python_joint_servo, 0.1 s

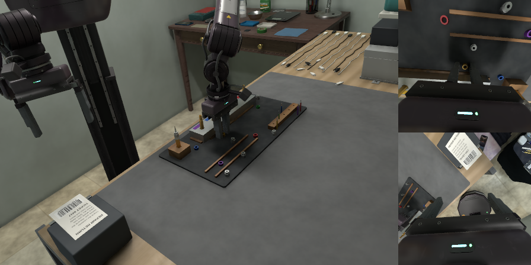R joints 10 -4 -24 113 2 -114 32, 460 -53 221, 16 7 -99, -16 -98 -10, 110. L joints 40 67 -73 97 -61 -21 -38, 374 347 18, 0 -1 -100, 50 -86 0, 24. Torso joints 835. Base. Camera 1133 91 539, -82 20 -54, 31 94 -13
right.servo_j([0.179, -0.064, -0.422, 1.971, 0.038, -1.985, 0.564])
right.gripper.move(0.110)
left.servo_j([0.694, 1.167, -1.282, 1.697, -1.060, -0.367, -0.664])
left.gripper.move(0.024)
torso.move(0.835)
base.move(0.000, 0.000, 0.000)

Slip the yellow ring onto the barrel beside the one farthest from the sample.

left.servo_j([0.695, 1.166, -1.282, 1.698, -1.060, -0.372, -0.661])
